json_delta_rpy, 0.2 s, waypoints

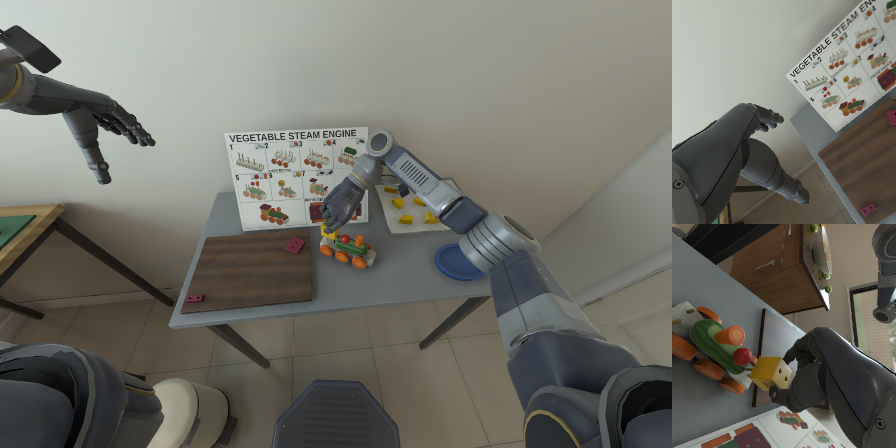R 518 31 115, 18 45 -88, -93 37 0, 20, tips 15 22 124, 15 69 125, 6 45 63, -10 43 56, -22 42 51. L 452 387 358, 0 0 -100, -100 0 0, 96, tips 15 12 123, 21 -106 124, 4 -106 125, -13 -107 122, -28 -104 102. Base. Camera 112 4 578, 66 2 -75, 3 -100 0

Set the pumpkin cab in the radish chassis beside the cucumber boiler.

{"right": {"position": {"x": 0.3, "y": 0.0, "z": -4.6}, "grip": 0.05, "thumb": {"thumb_x": 1.4, "thumb_y": 19.7, "thumb_z": -4.5}, "index": {"index_x": 2.8, "index_y": -18.9, "index_z": -5.4}, "middle": {"middle_x": 0.0, "middle_y": 0.1, "middle_z": 0.0}, "ring": {"ring_x": -0.1, "ring_y": 0.3, "ring_z": -0.2}, "little": {"little_x": 0.6, "little_y": -0.9, "little_z": 0.7}}, "left": {"position": {"x": 0.1, "y": 0.1, "z": -0.1}}}
